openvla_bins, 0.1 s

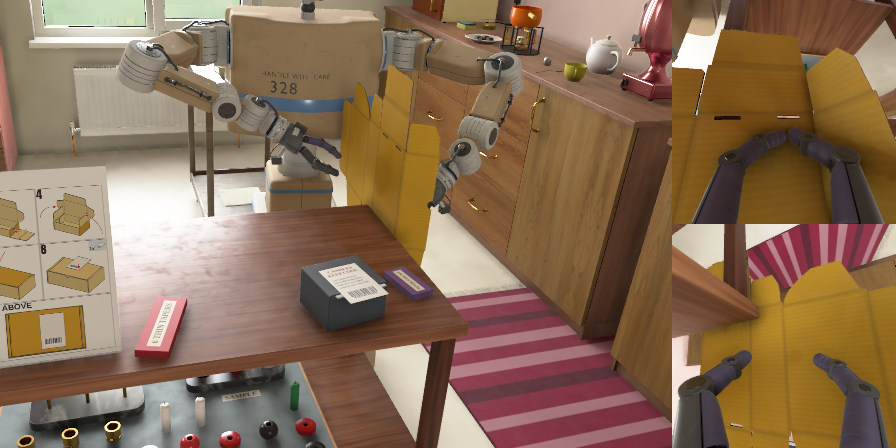R -3 -152 1684, 84 48 24, 7 -55 83, 71, tips 0 -46 146, 0 42 147. L 132 2 1583, -73 68 -7, 47 42 -78, 2, tips 0 13 144, 0 -5 142. Base. Camera 1497, 6 -89 -44

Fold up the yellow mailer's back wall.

125 118 123 136 134 137 114 128 130 128 128 125 128 128 128 128 128 128 128 24 128 128 128 128 128 128 128 128 128
